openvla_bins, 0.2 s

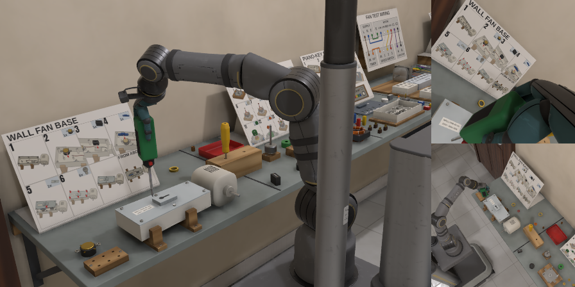R -174 -26 1175, 6 93 35, -41 -30 86, 36, tips 13 15 105, 19 63 105, 3 63 106. Base. Camera 703, -5 -93 -36

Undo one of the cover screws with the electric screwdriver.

125 122 163 127 105 119 67 128 128 128 128 128 128 128 128 128 128 128 128
